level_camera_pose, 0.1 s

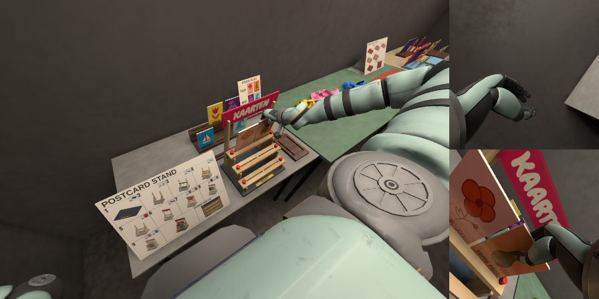R 190 451 527, 6 93 35, -57 -26 78, 4, tips 13 32 105, 20 48 106, 6 48 105. L -571 298 65, -13 86 49, 21 50 -84, 20, tips 12 -23 105, 20 -56 106, 5 -56 106. Base. Head -30 50. Camera 739, 0 77 64, 100 0 0
R548613382506593535443474578004t500500500i500500500m500500500 L357575266487586549521550416020t500500500i500500500m500500500 B500500500 E500500

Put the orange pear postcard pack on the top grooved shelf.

R546614384509595530443481580000t500503499i500499500m500498500 L357574266487586549521551416020i500499500
